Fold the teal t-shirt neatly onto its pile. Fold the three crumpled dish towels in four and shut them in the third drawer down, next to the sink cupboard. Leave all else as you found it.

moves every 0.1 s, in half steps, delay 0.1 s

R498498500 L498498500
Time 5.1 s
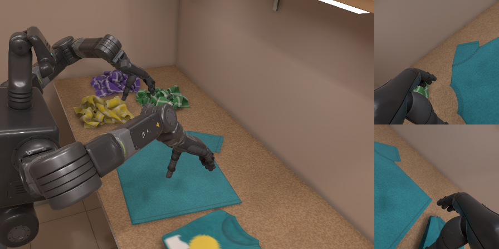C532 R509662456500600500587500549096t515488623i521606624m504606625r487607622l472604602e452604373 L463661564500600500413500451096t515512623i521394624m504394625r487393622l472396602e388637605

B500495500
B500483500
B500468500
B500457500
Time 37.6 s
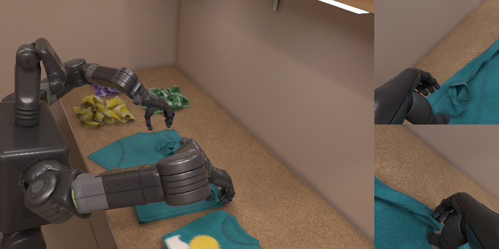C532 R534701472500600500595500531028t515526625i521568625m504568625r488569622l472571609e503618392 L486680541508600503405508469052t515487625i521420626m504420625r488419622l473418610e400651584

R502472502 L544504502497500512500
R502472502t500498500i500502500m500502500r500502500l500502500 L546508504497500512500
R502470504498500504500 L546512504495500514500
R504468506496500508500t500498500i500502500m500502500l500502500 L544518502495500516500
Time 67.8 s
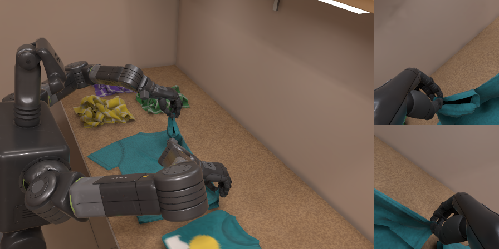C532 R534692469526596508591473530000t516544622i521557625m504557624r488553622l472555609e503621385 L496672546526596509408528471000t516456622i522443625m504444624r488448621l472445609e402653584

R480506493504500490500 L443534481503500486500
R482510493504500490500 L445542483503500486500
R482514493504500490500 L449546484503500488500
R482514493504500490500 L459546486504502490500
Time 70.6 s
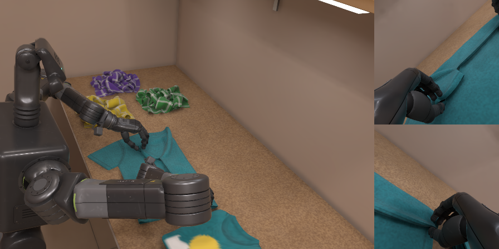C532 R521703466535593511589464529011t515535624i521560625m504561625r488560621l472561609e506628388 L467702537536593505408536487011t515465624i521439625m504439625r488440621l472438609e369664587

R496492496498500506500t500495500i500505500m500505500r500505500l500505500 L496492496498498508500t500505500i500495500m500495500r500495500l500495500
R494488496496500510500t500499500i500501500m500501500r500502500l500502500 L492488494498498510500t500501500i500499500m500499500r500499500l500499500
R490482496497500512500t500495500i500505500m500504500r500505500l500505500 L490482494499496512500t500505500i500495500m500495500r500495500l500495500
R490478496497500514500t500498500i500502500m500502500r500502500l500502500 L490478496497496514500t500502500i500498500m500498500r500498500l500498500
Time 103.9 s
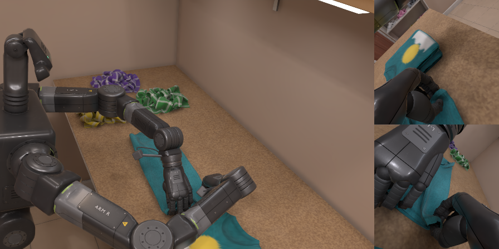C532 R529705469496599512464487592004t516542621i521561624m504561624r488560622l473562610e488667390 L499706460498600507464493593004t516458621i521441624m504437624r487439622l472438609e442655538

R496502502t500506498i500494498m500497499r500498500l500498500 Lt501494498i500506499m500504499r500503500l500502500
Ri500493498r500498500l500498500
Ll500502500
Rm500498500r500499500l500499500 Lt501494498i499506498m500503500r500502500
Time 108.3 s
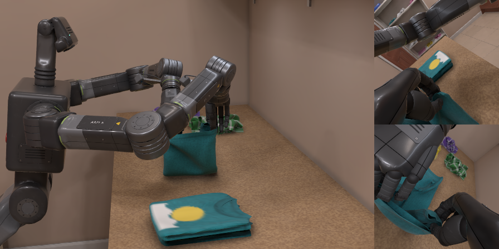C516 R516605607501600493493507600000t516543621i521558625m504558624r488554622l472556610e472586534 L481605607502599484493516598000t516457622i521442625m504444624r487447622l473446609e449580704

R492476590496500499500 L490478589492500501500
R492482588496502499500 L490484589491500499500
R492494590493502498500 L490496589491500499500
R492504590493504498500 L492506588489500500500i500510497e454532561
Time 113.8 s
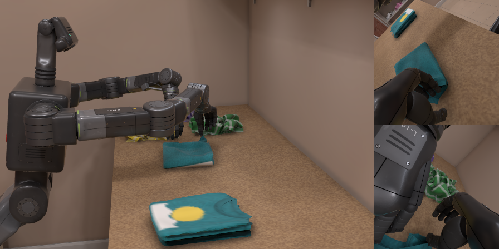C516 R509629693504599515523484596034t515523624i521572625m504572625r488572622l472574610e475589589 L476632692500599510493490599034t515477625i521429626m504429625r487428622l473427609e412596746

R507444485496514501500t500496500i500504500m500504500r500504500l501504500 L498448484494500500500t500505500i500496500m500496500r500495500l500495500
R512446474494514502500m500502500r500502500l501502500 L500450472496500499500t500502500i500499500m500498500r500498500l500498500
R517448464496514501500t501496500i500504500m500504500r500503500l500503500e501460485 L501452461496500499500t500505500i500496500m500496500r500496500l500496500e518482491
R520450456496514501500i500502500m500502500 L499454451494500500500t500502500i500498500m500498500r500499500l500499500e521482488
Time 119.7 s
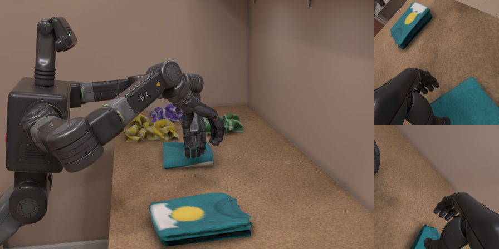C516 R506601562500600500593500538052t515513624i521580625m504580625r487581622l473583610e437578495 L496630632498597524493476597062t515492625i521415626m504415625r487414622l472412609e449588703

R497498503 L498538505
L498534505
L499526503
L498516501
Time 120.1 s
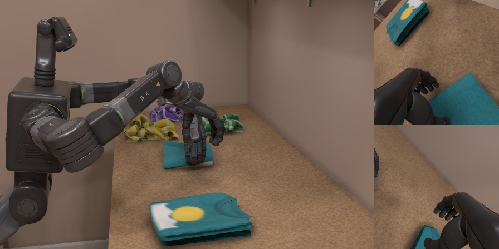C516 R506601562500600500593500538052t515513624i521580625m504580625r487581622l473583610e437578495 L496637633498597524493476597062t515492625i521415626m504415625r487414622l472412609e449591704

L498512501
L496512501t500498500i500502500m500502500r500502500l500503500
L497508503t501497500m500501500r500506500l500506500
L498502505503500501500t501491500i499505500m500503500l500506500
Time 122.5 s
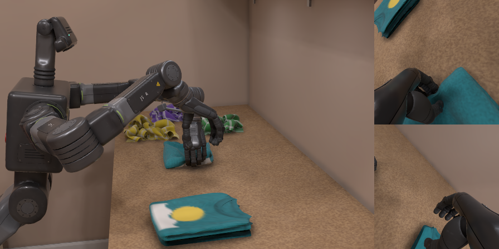C516 R506601562500600500593500538052t515513624i521580625m504580625r487581622l473583610e437578495 L496642637498594534494466594006t515461622i521440624m504439624r487440622l472439609e449592703

Li500509498m501504499r500503500l500502500
hold
Lt502487495m500505499l500502500
L499502504t501486495i499509497r500503500
Ll500501500
Lt501485495i499510497m500505498l500501500
hold
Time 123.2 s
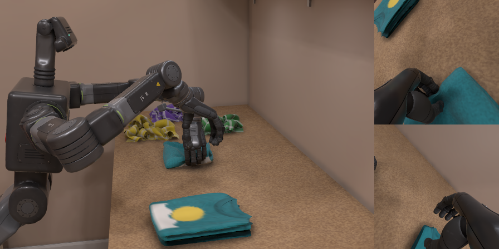C516 R506601562500600500593500538052t515513624i521580625m504580625r487581622l473583610e437578495 L496642637498594534494466594005t516461623i521441625m504440625r487444622l472443609e449592703

Ll500501500
Lt502484494i499511496m501506498r501503499l500501500
hold
L498500505
L498490507
L499478509497500499500
L497466510496500499500l500501500e494482513
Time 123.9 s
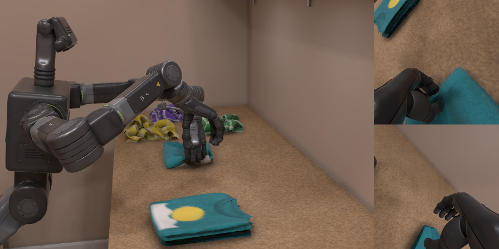C516 R506601562500600500593500538052t515513624i521580625m504580625r487581622l473583610e437578495 L496640638498594534494466594005t516461623i520441625m504441625r488445622l472444609e449591703

L497458510494500500500m500506498
L496456508494500500500
L497456510496500499500
R498498501 L497462510496500499500t502483494i500512496
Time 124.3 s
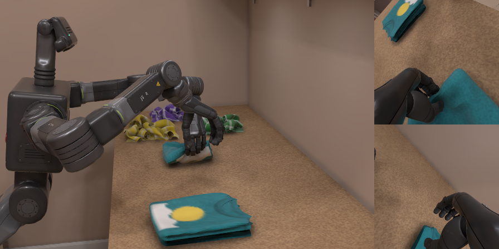C516 R506601562500600500593500538052t515513624i521580625m504580625r487581622l473583610e437578495 L496632639498595530494470595005t516461623i520441625m504442625r488445622l472445609e448588706

L498470507496500499500
L497482503r500502500
Lm500507497l500501500
Lt501483493i499513496
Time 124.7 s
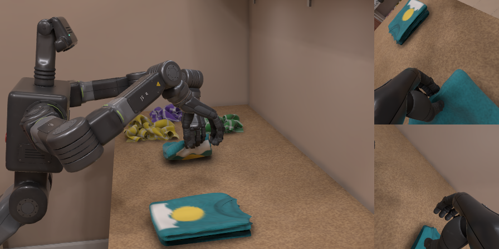C516 R506601562500600500593500538052t515513624i521580625m504580625r487581622l473583610e437578495 L496627640498596528494472596004t516461623i521441625m504441625r488446622l472445609e448586707

Lr500502499
Lt501482493r500502499l500501500
Li499513495
hold
L497492503r500502500
L498476511497498499500i499513495
L498462518495498498500
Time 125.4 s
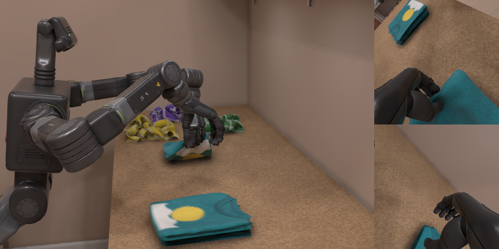C516 R506601562500600500593500538052t515513624i521580625m504580625r487581622l473583610e437578495 L496626640498596528494472596004t516461623i521442626m503442625r487447622l472446609e448585707

L496458523494498500500
L496456523494498500500e491480516
L496454523496498499500
L496454525496498499500
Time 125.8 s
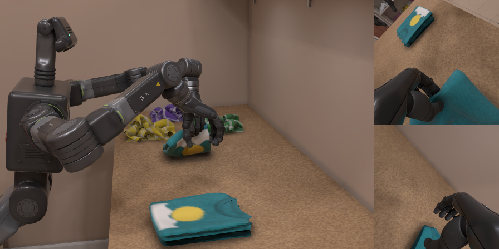C516 R506601562500600500593500538052t515513624i521580625m504580625r487581622l473583610e437578495 L496617645498597523492477597004t516461623i521442626m503442625r487447623l472446609e446582711

L497452527494498500500
L496452529494498500500
L496450529493498498500
L495448534493496498500
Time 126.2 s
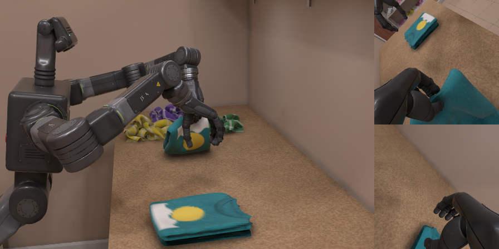C516 R506601562500600500593500538052t515513624i521580625m504580625r487581622l473583610e437578495 L495608650498598519490481598004t516461623i521442626m503442625r487447623l472446609e443579714

L494442541493490498500
L493440545493484498500e478474527
L493436551493482498500e474472529
L493438551493482498500e475476526
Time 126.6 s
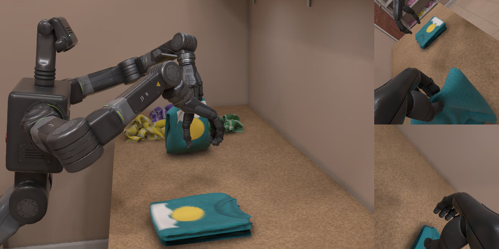C516 R506601562500600500593500538052t515513624i521580625m504580625r487581622l473583610e437579495 L495595659498599513482487597004t515461623i521442626m503442625r487447623l472446609e439575720

L493442545491482499500
L497450537491480499500
L504460524495476498500
L509470512495470498500m501507497
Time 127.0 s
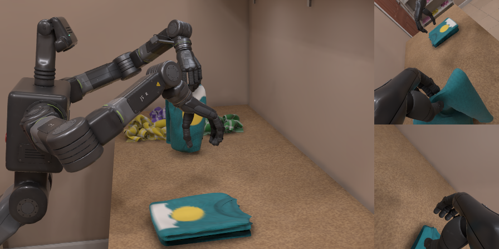C516 R506601562500600500593500538052t515513624i521580625m504580625r487581622l473583610e437579495 L494584668498600507467493594004t515461623i521442626m503442625r487447623l472446609e434570725

L510474505497468497500
L513476506497466497500
L517478506497466497500
L520480508497464497500e494482500
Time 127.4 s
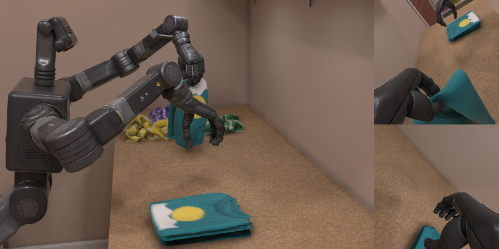C516 R506601562500600500593500538052t515513624i521580625m504580625r487581622l473583610e437579495 L497579669498600504445496583004t515461623i521442626m504442625r487447623l472446609e432568727

L522482507497464497500e495478498
L522486509497466497500
L522488509497466497500
L522490507499466498500
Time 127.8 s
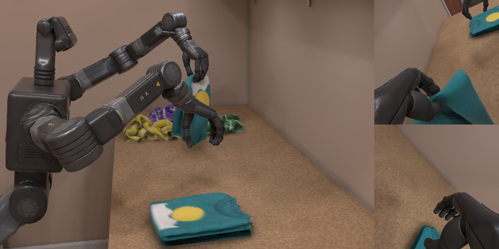C516 R506601562500600500593500538052t515513624i521580625m504580625r487581622l473583610e437578495 L503576670499600501425499566004t514461623i521442626m504442625r487447623l472446609e431564727

L522490507499466498500
L521492505499466498500
L519494506499468498500
L519494506499468498500
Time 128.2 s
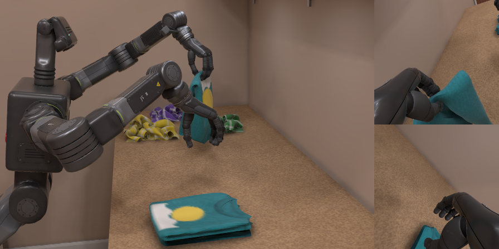C516 R506601562500600500593500538052t515513624i521580625m504580625r487581622l473583610e437578495 L508574671500600500411500545004t514461623i521442626m504442625r487447623l472446609e431561725

L520494508500468500500
L520496508500470500500e503480484
L519496506500472500500
L519494506502474499500
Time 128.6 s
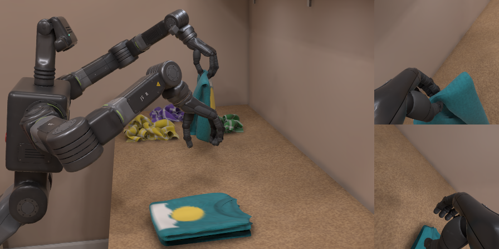C516 R506601562500600500593500538052t515513624i521580625m504580625r487581622l473583610e437578495 L513574672500600500403500523004t513461623i521442626m504442625r487447623l472446609e432558722

L519496506502474499500
L517494506499474498500
L515496507499476498500
L515496507500478500500
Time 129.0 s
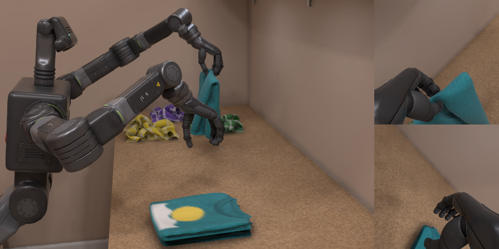C516 R506601562500600500593500538052t515513624i521580625m504580625r487581622l473583610e437578495 L518573673500600500400500503004t513461623i521442626m504442626r487447623l472446609e434555718

L517496506502478499500
L517498505502478499500
L515498505500480500500
L515496505499480498500
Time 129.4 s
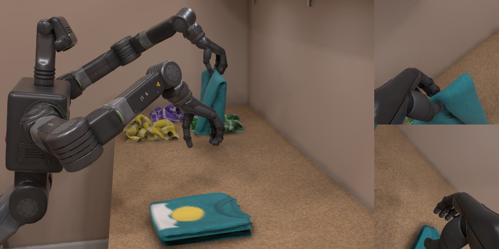C516 R506601562500600500593500538052t515513624i521580625m504580625r487581622l473583610e437578495 L522573674500600500401500487004t513461623i521443626m504442626r487447623l472446609e436554713

L515496505499480498500
L512496504500484500500
L505498502500492500500
L499498503
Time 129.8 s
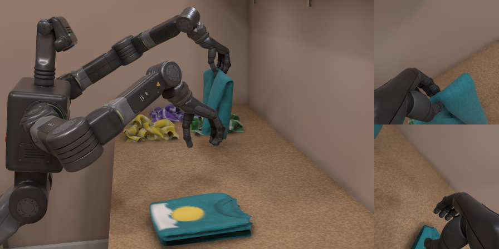C516 R506601562500600500593500538052t515513624i521580625m504580625r487581622l473583610e437578495 L525573675500600500403500475004t513461623i521443626m504442626r487447623l472446609e438553708

hold
hold
hold
hold
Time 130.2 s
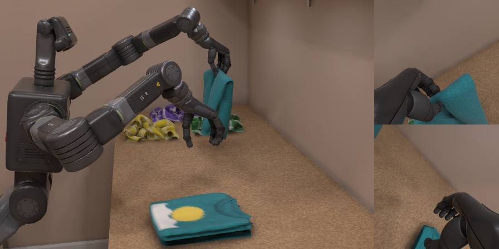C516 R506601562500600500593500538052t515513624i521580625m504580625r487581622l473583610e437578495 L525573675500600500403500474004t513461623i521443626m504442626r487447623l472446609e438553708

hold
hold
hold
hold
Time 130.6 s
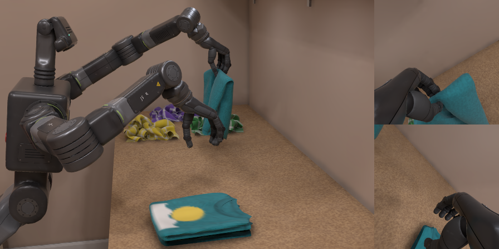C516 R506601562500600500593500538052t515513624i521580625m504580625r487581622l473583610e437578495 L525573675500600500403500474004t513461623i521443626m504442626r487447623l472446609e438553708

hold
hold
hold
hold
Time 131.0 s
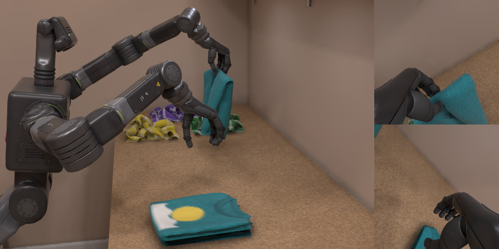C516 R506601562500600500593500538052t515513624i521580625m504580625r487581622l473583610e437578495 L525573675500600500403500474004t513461623i521443626m504442626r487447623l472446609e438553708

hold
hold
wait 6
L496484501501498497500
L496472501502498495500
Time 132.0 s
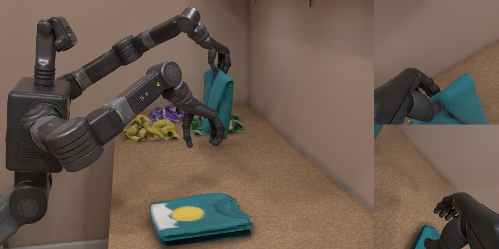C516 R506601562500600500593500538052t515513624i521580625m504580625r487581622l473583610e437578495 L525573675500600500403500474004t513461623i521443626m504442626r487447623l472446609e438553708

L496466501502500493500
L496470501502500493500
L496480501501500496500
hold
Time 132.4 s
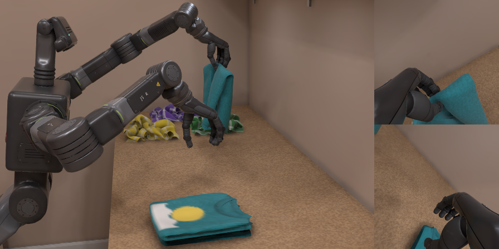C516 R506601562500600500593500538052t515513624i521580625m504580625r487581622l473583610e437578495 L525568675504600501404504474004t513461623i521443626m504442626r487447623l472446609e437550707

hold
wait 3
L495498504
hold
hold
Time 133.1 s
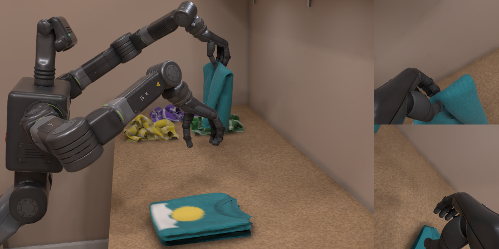C516 R506601562500600500593500538052t515513624i521580625m504580625r487581622l473583610e437578495 L525567675505600501404505474004t513461623i521443626m504442626r487447623l472446609e437550707

hold
hold
hold
B500499500
B499494500
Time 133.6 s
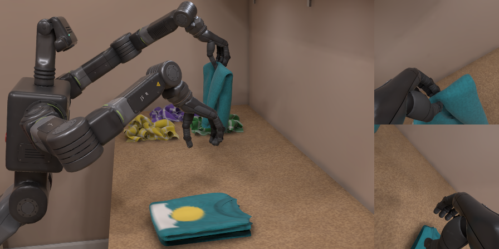C516 R506601562500600500593500538052t515513624i521580625m504580625r487581622l473583610e437578495 L525567675505600501404505474004t513461623i521443626m504442626r487447623l472446609e437550708

B497487500
B496480500
B495474500
L498496494 B494468500
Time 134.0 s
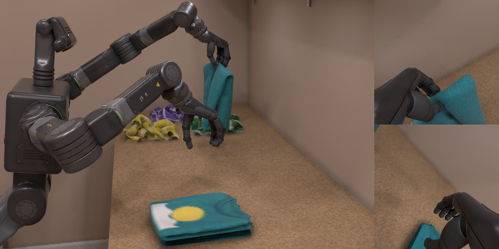C516 R506601557500600500593500538052t515513624i521580625m504580625r487581622l473583610e437578489 L525567671505600501404505474004t513461623i521443626m504442626r487447623l472446609e437550702

B492462500
B491457500
B491452500
B490448500
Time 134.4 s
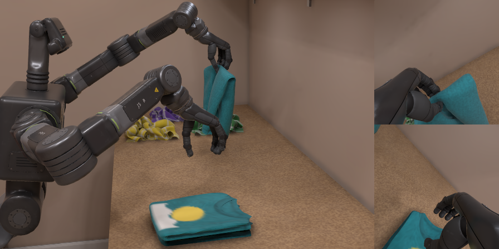C516 R506601541500600500593500538052t515513624i521580625m504580625r487581622l473583610e437578473 L525567654505600501404505474004t513461623i521443626m504442626r487447623l472446609e437550686

B489444500
B488441500
B488438501
B487437501
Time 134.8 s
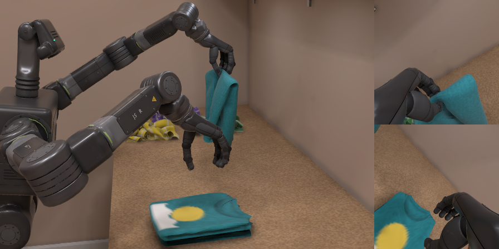C516 R507601516500600500593500538052t515513624i521580625m504580625r487581622l473583610e437578449 L526567629505600501404505474004t513461623i521443626m504442626r487447623l472446609e438550662

B487436500
B487435500
B487436500
B487436500
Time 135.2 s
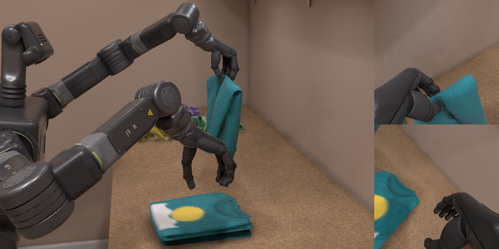C516 R508601487500600501593500538052t515513624i521580625m504580625r487581622l473583610e438578420 L526566600505600501404505474004t513461623i521443626m504442626r487447623l472446609e438550633

B488438500
B488441500
B489445500
B490448500
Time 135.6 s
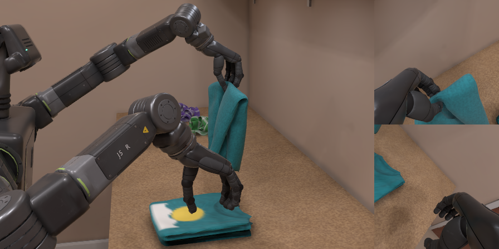C516 R508601459500600501593500538052t515513624i521580625m504580625r487581622l473583610e439578392 L527567572505600501404505474004t513461623i521443626m504442626r487447623l472446609e439550605

B490452500
B491456500
B492461500
B494468500
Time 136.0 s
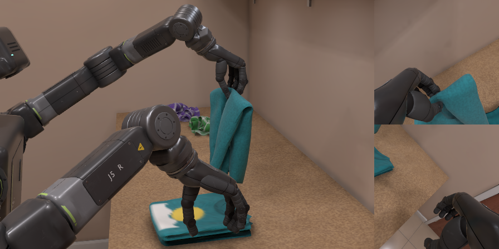C516 R508601440500600500593500538052t515513624i521580625m504580625r487581622l473583610e439578371 L527567554505600501404505474004t513461623i521443626m504442626r487447623l472446609e439550584

B495474501
B496480501
B497486500
B499493499
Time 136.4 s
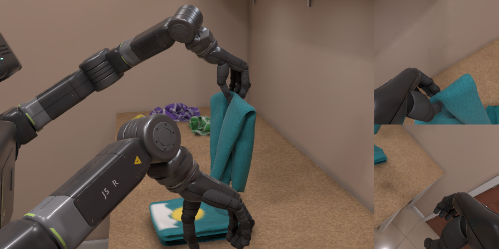C516 R509601426500600500592500538052t515513624i521580625m504580625r487581622l473583610e440578359 L527567539505600501404505473004t513461623i521443626m504442626r487447623l472446609e439550572

hold
hold
hold
hold
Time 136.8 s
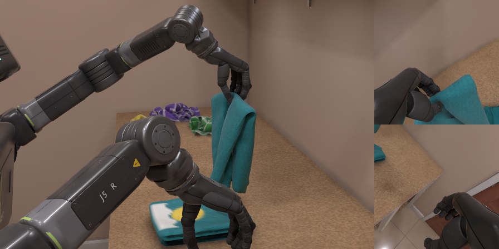C516 R509601424500600500593500538052t515513624i521580625m504580625r487581622l473583610e440578357 L527567537505600501404505474004t513461623i521443626m504442626r487447623l472446609e439550570

hold
hold
hold
hold
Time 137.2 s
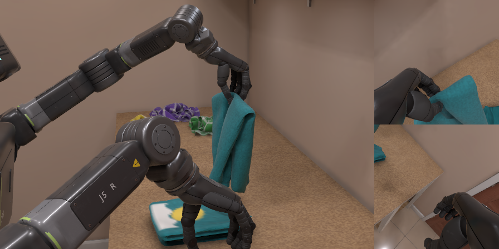C516 R509601424500600500593500538052t515513624i521580625m504580625r487581622l473583610e439578357 L527567537505600501404505474004t513461623i521443626m504442626r487447623l472446609e439550570

hold
hold
hold
hold
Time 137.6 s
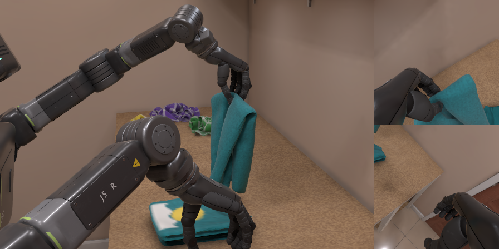C516 R509601424500600500593500538052t515513624i521580625m504580625r487581622l473583610e439578357 L527567537505600501404505474004t513461623i521443626m504442626r487447623l472446609e439550570

hold
hold
hold
hold
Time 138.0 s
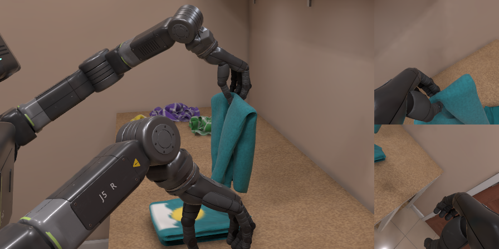C516 R509601424500600500593500538052t515513624i521580625m504580625r487581622l473583610e439578357 L527567537505600501404505474004t513461623i521443626m504442626r487447623l472446609e439550570

hold
hold
hold
B500501500
